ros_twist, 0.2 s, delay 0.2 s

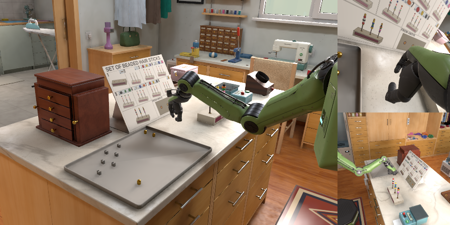R 604 -469 53, -5 -3 -100, 63 -78 -1, 16, tips 17 24 106, 17 66 108, 6 43 74, -10 40 66. Base. Camera 279 697 551, 27 -89 -36, -95 -31 4

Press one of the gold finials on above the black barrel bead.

twist: {linear: {x: 0.009, y: 0.019, z: -0.016}, angular: {x: 0.03, y: -0.03, z: 0.02}}
gripper: {position: 0.011}
thumb: {thumb_x: 0.000, thumb_y: 0.000, thumb_z: 0.000}
index: {index_x: 0.000, index_y: 0.000, index_z: 0.000}
middle: {middle_x: 0.000, middle_y: 0.000, middle_z: 0.000}
ring: {ring_x: 0.000, ring_y: 0.000, ring_z: -0.006}
cmd_vel: {linear: {x: 0.000, y: 0.000}, angular: {z: 0.00}}
